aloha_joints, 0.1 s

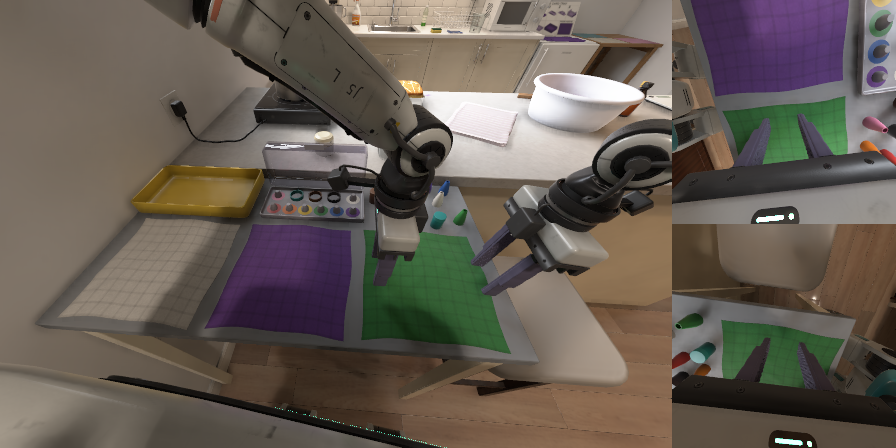R joints 121 55 -125 114 -71 69 -45, 408 -230 42, -2 14 -99, -100 -9 0, 51. L joints 132 -7 -132 96 -40 52 -17, 391 -29 43, 0 1 -100, 99 10 0, 51. Torso joints 337. Base. Head 10 48. Camera 147 14 425, 66 12 -74, 17 -98 0
[2.301, -0.115, -2.301, 1.677, -0.696, 0.907, -0.293, 0.40, 2.120, 0.952, -2.190, 1.998, -1.245, 1.211, -0.778, 0.40, 0.337, 0.000, 0.000, 0.000, 0.175, 0.838]

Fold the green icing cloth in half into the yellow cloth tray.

[2.264, -0.113, -2.296, 1.681, -0.745, 0.893, -0.261, 0.40, 2.083, 0.958, -2.182, 2.003, -1.278, 1.194, -0.770, 0.40, 0.338, 0.000, 0.000, 0.000, 0.175, 0.837]
